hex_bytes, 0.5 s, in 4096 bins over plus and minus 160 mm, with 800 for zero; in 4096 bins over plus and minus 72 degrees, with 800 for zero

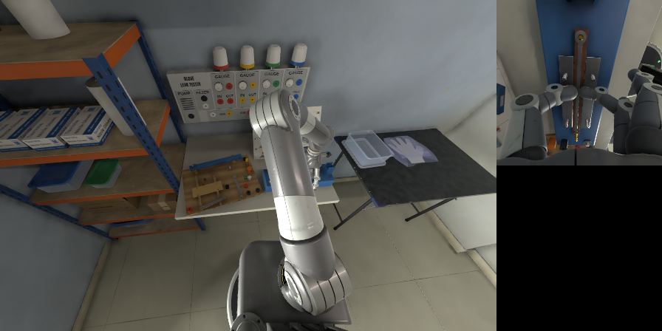R 309 765 543, 0 100 0, 10 0 -99, 2, tips 0 -15 157, 30 94 176, 0 10 160, -30 94 176. Base. Camera 1683, 0 79 61, 100 0 0

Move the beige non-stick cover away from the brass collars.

800800800800800800DDD8007C18008009387588008637FC800939741800800800
